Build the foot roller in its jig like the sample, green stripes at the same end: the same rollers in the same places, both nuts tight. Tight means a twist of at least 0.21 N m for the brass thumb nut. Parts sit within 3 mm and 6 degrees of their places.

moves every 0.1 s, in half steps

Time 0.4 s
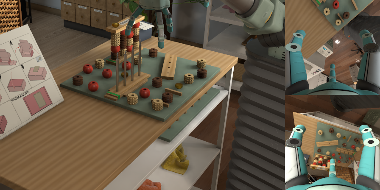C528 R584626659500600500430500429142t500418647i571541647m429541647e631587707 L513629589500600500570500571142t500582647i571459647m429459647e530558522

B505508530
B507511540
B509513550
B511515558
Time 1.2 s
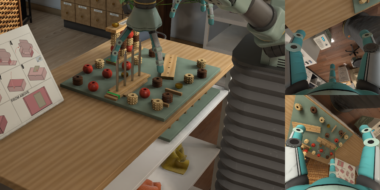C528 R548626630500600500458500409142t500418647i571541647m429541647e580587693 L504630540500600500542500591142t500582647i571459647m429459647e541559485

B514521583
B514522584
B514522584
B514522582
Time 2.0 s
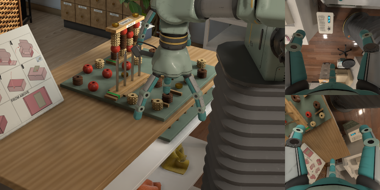C528 R519626575500600500503500400142t500418647i571541647m429541647e519587645 L519630475500600500498500600142t500582647i571459647m429459647e578559442

B510515556
B508512548
B507509539
B505507529
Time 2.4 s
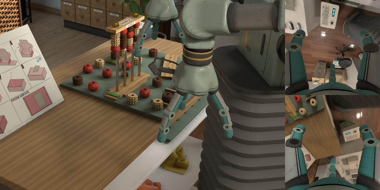C528 R516626558500600500515500401142t500418647i571541647m429541647e506587625 L528630459500600500485500599142t500582647i571459647m429459647e593559433

B504505518
B502502508
hold
hold
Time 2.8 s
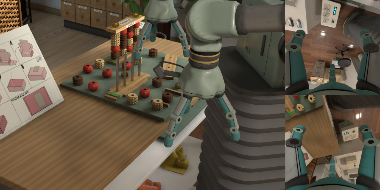C528 R515626554500600500518500402142t500418647i571541647m429541647e503587620 L531630455500600500482500598142t500582647i571459647m429459647e597558431

hold
hold
hold
hold
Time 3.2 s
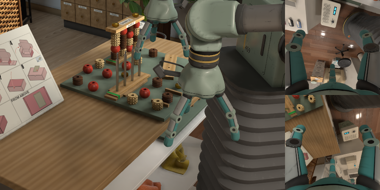C528 R515626554500600500518500402142t500418647i571541647m429541647e503587620 L531630455500600500482500598142t500582647i571459647m429459647e596559431

hold
hold
hold
hold
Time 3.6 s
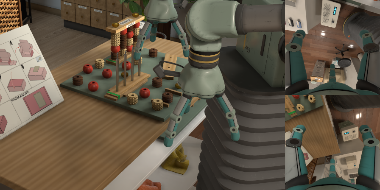C528 R515626554500600500518500402142t500418647i571541647m429541647e503587620 L531630455500600500482500598142t500582647i571459647m429459647e596559431

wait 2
R498498514500502500500t500507500i494496500m506496500
R494500528t500512500i490494500m510494500
R490508543500504500500t500511500i490495500m510495500
R488518553500506500500t500509499i491495499m509495499
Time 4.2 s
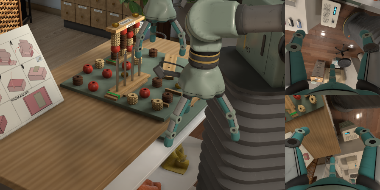C528 R514627557500600500517500401126t500429647i561535647m439535647e503588623 L531630455500600500482500598142t500582647i571459647m429459647e596559431

R485532563500506500500t500506500i491495500m509495500
R481544570500508500500t500505500i491494500m509494500
R480554572500508500500t500505500i490494500m510494500
R479560575500508500500t500507500i490494500m510494500
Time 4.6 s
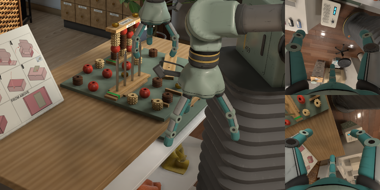C528 R512632565500600500514500401106t500436647i552530647m448530647e504593634 L531630455500600500482500598142t500582647i571459647m429459647e596559431

R481562574500508500500t500508500i490494500m510494500
R481564574500508500500t500508500i490494500m510494500
R480566572501508502500t500508500i490494500m510494500
R482568572501508502500t500508500i496498500m504498500
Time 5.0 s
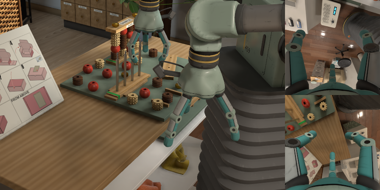C528 R508643578500600500509500400078t500447647i538522647m462522647e507600646 L531630455500600500482500598142t500582647i571459647m429459647e597559431

R481570570t500508500i495498500m505498500
R483572569500506500500t500511500
R482572567500506500500t500502500i495497499m505497499
R484572566500508500500t500510498i485491496m515491496
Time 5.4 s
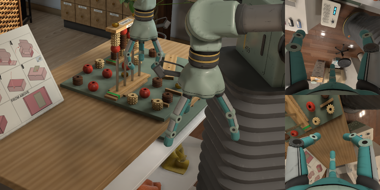C528 R504654588500600500505500400064t500457647i533520647m467520647e511607657 L531630455500600500482500598142t500582647i571459647m429459647e596559431

R483574564500508500500t500502500i498498500m502498500
R484574562t500511498i492495498m508495498
R483576560500506500500t500500501i507504502m493504502
R485578559501506502500
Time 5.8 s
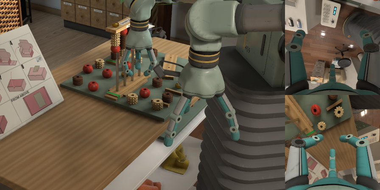C528 R501666598500600500502500400048t500465646i526515645m474515645e517614666 L531630455500600500482500598142t500582647i571459647m429459647e596559431

R486580556501506502500
R487580551501506502500
R488576544
R492570533500504500500
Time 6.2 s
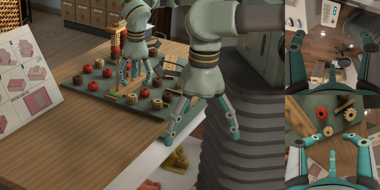C528 R499679605500600500499500400060t500462647i533519647m467519647e523620672 L531630455500600500482500598142t500582647i571459647m429459647e596559431

R495560525
R497550517
R499540512
R501530506
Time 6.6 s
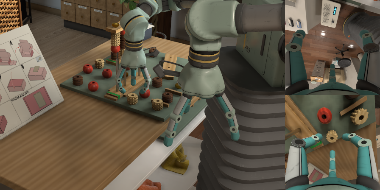C528 R498688609500600500498500400060t500462647i533519647m467519647e525625673 L531630455500600500482500598142t500582647i571459647m429459647e596559431

R502518504
hold
hold
hold
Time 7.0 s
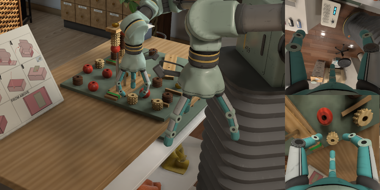C528 R498690609500600500498500400060t500462647i533519647m467519647e526626674 L531630455500600500482500598142t500582647i571459647m429459647e596559431

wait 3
R503496501
hold
R503494501
hold
R503496501
hold
hold
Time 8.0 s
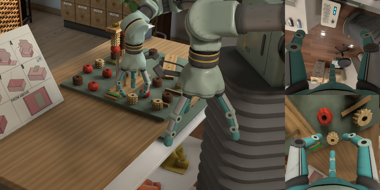C528 R498690609500600500498500400060t500462647i533519647m467519647e526626674 L531630455500600500482500598142t500582647i571459647m429459647e596559431

R502520499t500509500i492496500m508496500
R502540499498502501500t500513500i489494500m511494500
R500544500t500512500i490494500m511494500
R501530502t500506498i492495497m508495497
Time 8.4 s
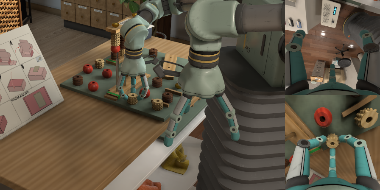C528 R498695609500600500497500400037t500474647i523513647m477513647e526628673 L531630455500600500482500598142t500582647i571459647m429459647e596559431

Rt500503500i497498500m503498500
R503504501t500504499i496498499m504498499
Rt500509498i490495497m509495497
Rt500513495i484491493m516491493
R503498501t500511495i486492493m514492493
R503490501t500508497i489493495m511493495
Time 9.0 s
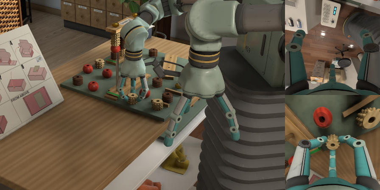C528 R498696609500600499497499400033t500476646i521513646m479513646e526629673 L531630455500600500482500598142t500582647i571459647m429459647e596559431

R503470501t500507497i491494496m509494496
R503444505
R504412518m509495496
R506388535m510495496
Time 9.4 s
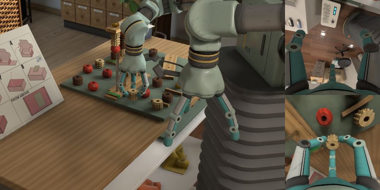C528 R498690610500600499497499400034t500475646i522512646m478512646e526626675 L531630455500600500482500598142t500582647i571459647m429459647e596559431

R510374555
R514374573
R518380589t500508497i489494496m511494496
R519388600
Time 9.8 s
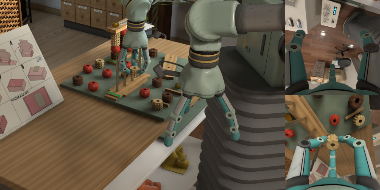C528 R499673618499600499497499400034t500475646i522512646m479513646e532616682 L531630455500600500482500598142t500582647i571459647m429459647e596559431

R520398611
R521406617
R521416623
R523428627502502499500
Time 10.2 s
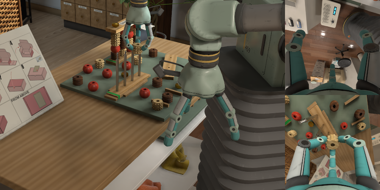C528 R501658635499600499497499400034t500475646i522513647m479513647e546608692 L531630455500600500482500598142t500582647i571459647m429459647e596559431

R522448621i490494496m509494496
R519468609
R515492580t500507498
R509508549500500500500
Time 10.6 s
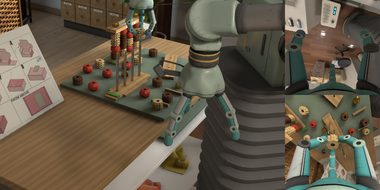C528 R504650653500600500496500400034t500475646i522512647m478512647e558606698 L531630456500600500482500598142t500582647i571459647m429459647e596559431

R505512524
Ri491495496m509495496
hold
Rt500507498i492496497m508496497
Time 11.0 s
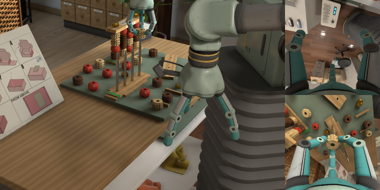C528 R504652658500600500496500400034t500475647i522512646m478512646e560607699 L531630456500600500482500598142t500582647i571459647m429459647e596559431

hold
hold
R502514499t500506497i493496497m507496497
R501530497502500499500
R501548497t500505498m506496498
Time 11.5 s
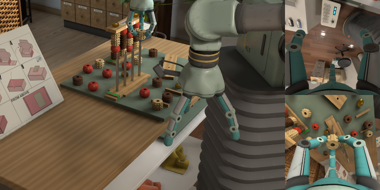C528 R504653658500600500496500400034t500475646i522513647m478513647e561607699 L531630456500600500482500598142t500582647i571459647m429459647e596559431

R502560499t500507498i491495497m509495497
R504582498t500509497i489493495m511494495
R504600500
R504610500
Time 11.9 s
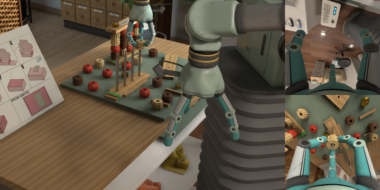C528 R504665658500600501496501400034t500475646i522512646m479512646e561609699 L531630456500600500482500598142t500582647i571459647m429459647e596559431

R504608500t500508497i490494496m510494496
R504586500
R504562500
R504536500
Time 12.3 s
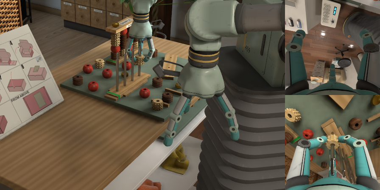C528 R504679658500600500496500400034t500475646i522512646m478512646e561612699 L531630456500600500482500598142t500582647i571459647m429459647e596559431

hold
hold
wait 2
R502496499t500506498i493495497m508495497
R500494500498498501500t500502499i497498499m503498499
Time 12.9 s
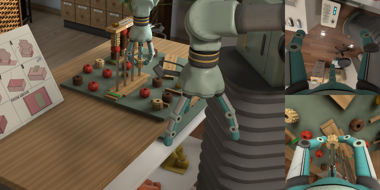C528 R504682658500600500496500400034t500475646i522512646m478512646e561612699 L531630456500600500482500598142t500582647i571459647m429459647e596559431

R500492500t500499500i501500500m499500500
R501486502t500498500i502501500m498501500
R503468501t500497500i503502500m497502500
R502444499t500496500i503502500m497502500
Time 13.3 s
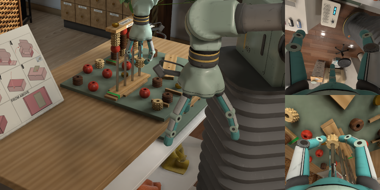C528 R504681658500600500497500400039t500473647i524514647m476514647e561612699 L531630456500600500482500598142t500582647i571459647m429459647e596559431

R502410499t500489500i509505500m491506500
R499382498i508505500
R486368503500494500500
R468372507500486500500i503502500e464476487 Le496498502
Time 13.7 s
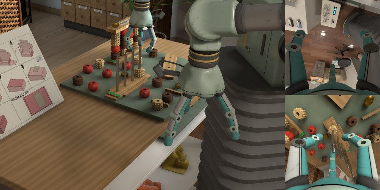C528 R504666658500600500497500400059t500462647i532519647m468519647e561609699 L531630456500600500482500598142t500582647i571459647m429459647e596559431

R436406514500474500500e445478479
R408444521500462500500
R390488526500454500500
R380520529500450500500
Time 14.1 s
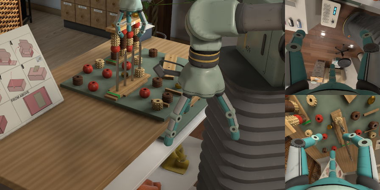C528 R492654661500600499514499401061t500462647i533519647m467519647e552607695 L531630455500600500482500598142t500582647i571459647m429459647e596558431

R378544529501450502500
R378562529501450502500
R383576529501452502500
R386586528501452502500
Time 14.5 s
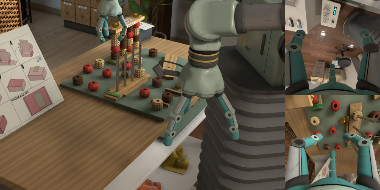C528 R475661664501600499537499407061t500462647i533519647m467519647e539608688 L531630456500600500482500598142t500582647i571459647m429459647e596558431

R394598526501456502500
R403604521502460504500
R422606519502468504500
R445600514502476504500
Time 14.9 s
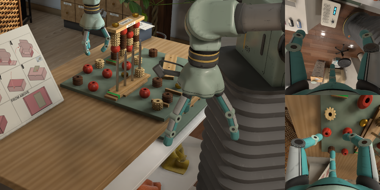C528 R458676668501600499557499418061t500462647i533519647m467519647e526614677 L531630456500600500482500598142t500582647i571459647m429459647e596558431

R469582509
R487560504501492502500
hold
R502516499
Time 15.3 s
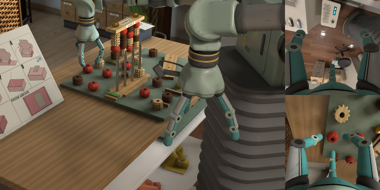C528 R452689670500600499564499423061t500462647i533519647m467519647e522620671 L531630456500600500482500598142t500582647i571459647m429459647e597558431

hold
hold
hold
hold
R502524499503500501500t500508500i493496500m507495500
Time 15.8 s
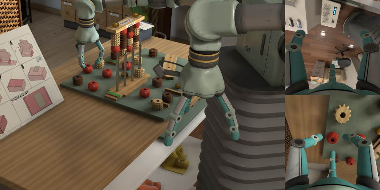C528 R452690670500600499564499423061t500462647i533519647m467519647e522620671 L531630456500600500482500598142t500582647i571459647m429459647e596558431

R503550501t500512500i489494500m511494500
R503552501t500512500i489494500m511494500
R502536499t500503499i495497498m505497498
R502516499t500511496i486492494m514492494
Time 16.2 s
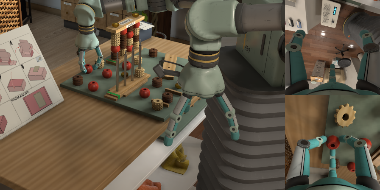C528 R452697670500600500564500423038t500473647i523514647m477514647e521624670 L531630456500600500482500598142t500582647i571459647m429459647e596558431

Rt500516493i480488490m520488490
Rt500521491i475486486m525486486
Ri475485486m525486486
R504496498
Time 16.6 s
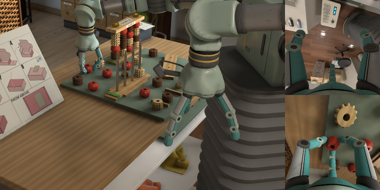C528 R452698670500600501564501423033t500475645i521513645m479512645e521624669 L531630455500600500482500598142t500582647i571459647m429459647e596558431

R504490498i477486487m524487487
R505472497t500518492i478487488
R510448497500498500500m523488488
R526418489500494500500
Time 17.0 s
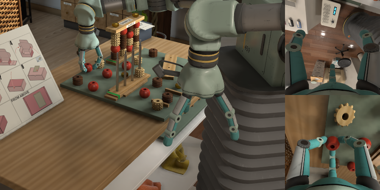C528 R452695670500600501564501423033t500475646i521512645m479512645e522623671 L531630456500600500482500598142t500582647i571459647m429459647e596558431

R547396477500488500500
R568388466500482500500i479487489m522488489
R581388457500478500500
R595396453500476500500
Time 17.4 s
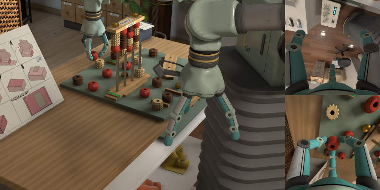C528 R460679665499600501570501429033t500475645i521512645m479512645e530614680 L531630456500600500482500598142t500582647i571459647m429459647e597558431

R599402448499474498500t500517493
R606408447499472498500
R608414444499470498500i480488489m521489489
R612420442499470498500i480488490
